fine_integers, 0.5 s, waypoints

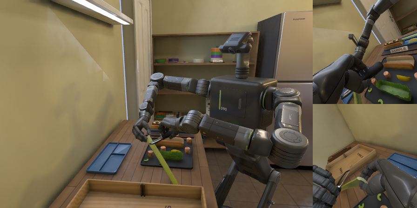R 480 -192 1000, 7 87 -49, 100 -8 -1, 7, tips 15 33 124, 24 55 125, 7 55 126, -10 43 56, -22 42 51. L 401 -120 1024, -7 -47 -88, 4 88 -48, 19, tips 17 -29 124, 21 -65 126, 4 -63 125, -12 -61 122, -24 -49 104. Base. Camera 967 535 1404, -58 -77 -26, -79 61 -2
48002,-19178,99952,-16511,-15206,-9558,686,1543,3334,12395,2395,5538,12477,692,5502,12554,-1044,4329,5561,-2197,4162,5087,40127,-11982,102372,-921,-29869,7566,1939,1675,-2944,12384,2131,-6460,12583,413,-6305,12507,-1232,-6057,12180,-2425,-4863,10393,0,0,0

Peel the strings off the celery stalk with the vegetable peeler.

47944,-19116,99999,-16499,-15259,-9544,0,1737,4843,11892,2236,4790,12190,601,4734,12153,-1067,4363,5538,-2153,4158,5085,40235,-16772,103431,-2486,-29625,8237,488,1682,-5791,11287,2013,-4986,12144,403,-5568,12214,-1244,-5641,12073,-2421,-4869,10392,12,-2,4
